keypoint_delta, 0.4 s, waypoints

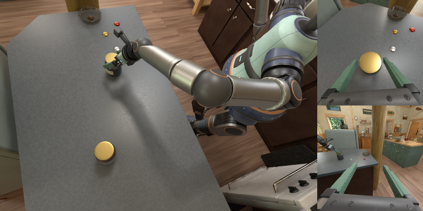R 391 485 900, -98 17 -4, -3 9 100, 80. L -90 628 486, -51 78 35, 55 -1 83, 80. Camera 1633, 16 90 41, 98 -17 0

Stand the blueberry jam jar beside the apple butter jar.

R500500500 L497504500472500457530500547
